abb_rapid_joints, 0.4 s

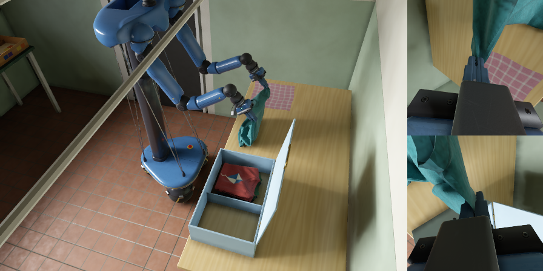R joints -2 25 98 -1 -84 -88, 692 -205 260, 63 -1 -77, 77 -1 63, 7. L joints -6 23 97 -4 -82 -85, 684 161 235, 61 -1 -79, -79 1 -61, 2. Torso joints 722. Base. Camera 948 -1536 1469, -28 65 -70, 94 34 -7
T_ROB_R: MoveAbsJ [-1.5,24.5,98.4,-1.4,-83.7,-88.0], vmax, fine, tool0;
T_ROB_R: g_MoveTo 6.5;
T_ROB_L: MoveAbsJ [-6.5,23.1,96.6,-3.7,-82.3,-84.8], vmax, fine, tool0;
T_ROB_L: g_MoveTo 2.4;
Set_torso [722.2];
Set_base [0.0,0.0,0.0];

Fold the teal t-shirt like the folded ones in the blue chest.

T_ROB_R: MoveAbsJ [-1.2,29.6,84.7,-1.3,-76.6,-88.1], vmax, fine, tool0;
T_ROB_R: g_MoveTo 5.2;
T_ROB_L: MoveAbsJ [-6.0,28.1,83.7,-3.4,-75.4,-84.9], vmax, fine, tool0;
T_ROB_L: g_MoveTo 0.4;
Set_base [-0.2,-0.1,0.0];
